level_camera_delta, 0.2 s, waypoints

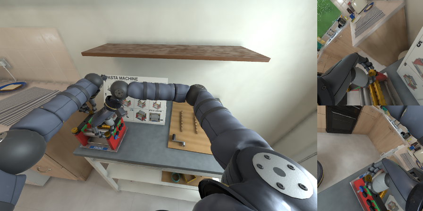R -237 406 301, 0 100 0, -92 0 -39, 17, tips 13 30 124, 24 62 125, 6 62 125, -10 41 57, -21 40 52. L -384 405 453, -1 100 0, 99 1 -12, 17, tips 15 -30 124, 24 -62 125, 6 -62 125, -10 -41 57, -21 -41 52. Base. Head -33 39. Camera 545, 0 63 78, 100 0 0

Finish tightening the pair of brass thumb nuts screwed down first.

R499500499500528500484t506530488i498487495m499487494r500500500l500500500 L498500499500528499483t503469488i498515495m500512495r499499500l500499499 B500500500 E501500
